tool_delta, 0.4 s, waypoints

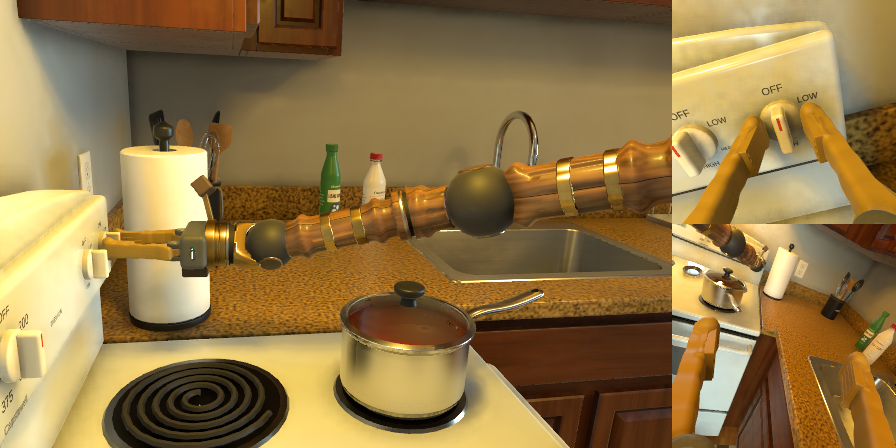R 739 115 863, -100 7 -1, -2 -14 99, 100. L -291 226 694, -99 0 -13, -13 0 99, 29. Camera 407, 1 26 97, 100 -4 0

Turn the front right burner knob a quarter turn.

R500500500500500500500 L501500500500500500471
